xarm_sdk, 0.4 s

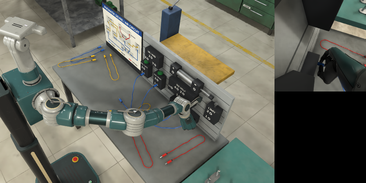R 695 -410 51, 39 43 -81, -8 -86 -50, 0, tips 13 36 105, 19 56 108, 7 45 63, -10 43 56, -21 42 51. Base. Camera -74 -921 1277, 41 53 -74, 79 -61 0
arm.set_servo_cartesian([694.8, -410.4, 51.4, -148.6, -17.8, -15.6])
arm.set_gripper_position(0)
arm.move_thumb(13.2, 36.4, 105.1)
arm.move_index(18.5, 56.0, 108.1)
arm.move_middle(6.7, 44.8, 62.7)
arm.move_ring(-10.1, 42.7, 55.9)
arm.move_little(-21.5, 41.9, 51.0)
base.move(0.0, 0.0, 0.0)

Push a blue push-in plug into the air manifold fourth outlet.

arm.set_servo_cartesian([693.3, -410.5, 51.0, -148.5, -17.7, -15.5])
arm.set_gripper_position(25)
arm.move_thumb(13.2, 33.1, 105.5)
arm.move_index(18.4, 58.7, 107.9)
arm.move_middle(6.8, 44.8, 62.6)
arm.move_ring(-10.8, 42.5, 55.9)
arm.move_little(-21.7, 41.9, 50.9)
base.move(0.8, -0.2, 0.1)
